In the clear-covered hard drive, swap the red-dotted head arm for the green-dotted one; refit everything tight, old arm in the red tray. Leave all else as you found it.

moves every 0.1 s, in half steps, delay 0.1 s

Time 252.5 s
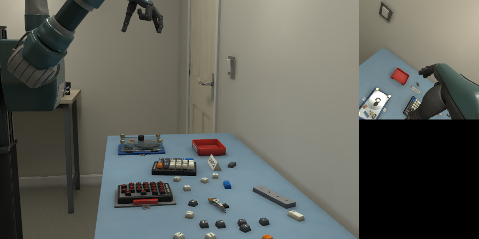C511 R467489589499600500599501515096t515488623i524605624m506606625r490540566l479539560e455454503

R492520500500510498500t500501500i500497501m500499500
R486544499500522498500t500506501i500490501m500493500
R482570498500536500500t500512501i500485501m500488500
R480590498500546500500t500514501i500488500m500488500
R478606495498552500500t500512500i500490500m500488500e501494551
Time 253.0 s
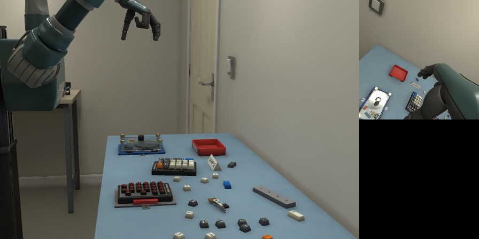C511 R465501589500600501600500495084t515496624i524593626m506598625r490540566l479539560e455454508

R477610495498556500500t500512500i500489500m500488500e501496562
R475610495500558500500t500513500i500488500m500488500e506504569
R475612493500558500500t500513500i500489500m500488500e511514572
R477612493500556500500t500511500i500488500m500488500e515522575
R477612493500556500500t500510500i500488500m500488500e518530577
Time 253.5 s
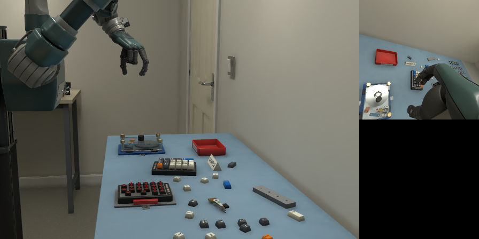C511 R460528587500600500587500450051t515514624i524578626m506581625r490540566l479539560e456454523

R477612493500558500500t500509500i500494500m500489500e540558572
R477610493500558500500t500508500i500496500m500495500e570602558
R479604493500554500500t500503500i500498500m500496500e577628541
R481594494500548500500t500499500m500499500e566628526
R482572496500536498500t500506499i499495499m500495499r500501499l500500499e546606514
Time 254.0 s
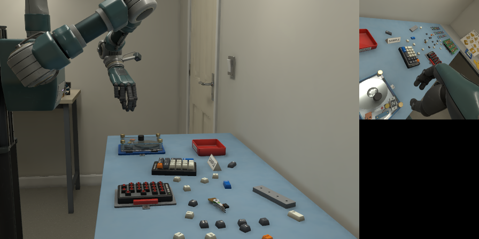C511 R454559585500600499550500414027t515526624i524567626m506568625r490540566l479539560e469475540

R486550497500524498500t500502500i500500499m500499500l499500500e530578504
R492526498502514500500i500501500e515542499
Rl500500501e505514497
R498498500500500500500r500500501
Rl501500500
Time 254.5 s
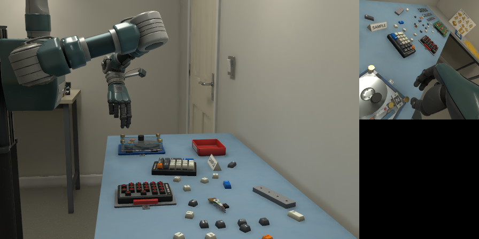C511 R451571584500600500531500405023t515528624i524566625m506566625r490541566l478539560e476492542

hold
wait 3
R496500501
hold
hold
hold
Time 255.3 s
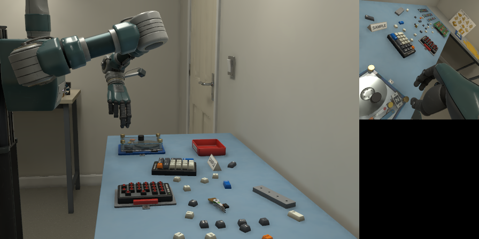C511 R451570584500600500532500405024t515528624i524567626m506566625r490541566l479539560e476492542

R498502502500520500500e512530490
R498504502500544500500
R498510500500570500500
R496512499500588498500e509512477
R496512501502600498500
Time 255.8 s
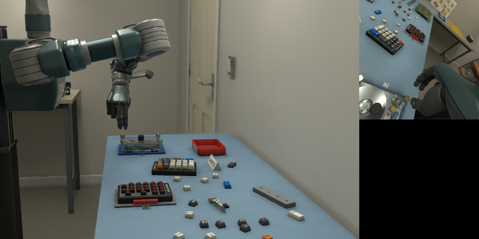C511 R451572584500600500484500401024t515528624i524567626m506566625r490541566l479539560e479498539

R496512501502606500500
R496514499502608500500
R496514499500608500500
R496514501500610500500
R494514501502610500500
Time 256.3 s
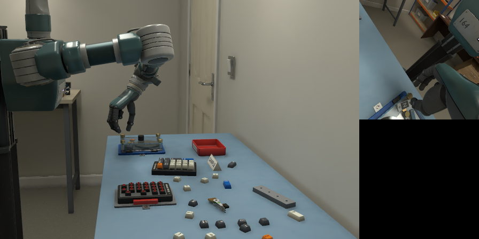C511 R450576584500600500408500461024t515528624i524567626m506566625r490541566l479539560e482502521

R494514501502608500500e498496405
R496512501502608500500
R496512501502610498500
R494514501500608498500
R493512503502602500500
